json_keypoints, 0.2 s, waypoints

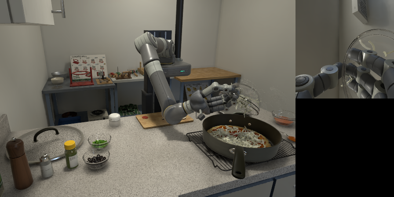R 765 10 1170, 52 69 50, -7 62 -78, 0, tips 0 -10 174, 30 14 176, 0 10 179, -30 16 180. Base. Camera 1430 -557 1415, -90 28 -33, 30 95 0
{"arm": {"points": [702.0, -72.8, 1109.8, 765.3, 3.9, 1177.7, 763.9, 16.3, 1162.1], "thumb": [0.0, -10.3, 174.3], "index": [30.3, 13.7, 175.6], "middle": [0.0, 10.4, 179.4], "ring": [-30.3, 15.5, 179.6]}, "base": [0.0, 0.0, 0.000]}

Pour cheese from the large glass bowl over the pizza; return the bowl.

{"arm": {"points": [706.4, -66.8, 1114.5, 769.5, 8.5, 1184.1, 768.0, 21.3, 1168.8], "thumb": [0.0, 16.0, 158.9], "index": [30.3, 3.4, 171.6], "middle": [0.0, -9.1, 170.4], "ring": [-30.3, -5.4, 171.0]}}
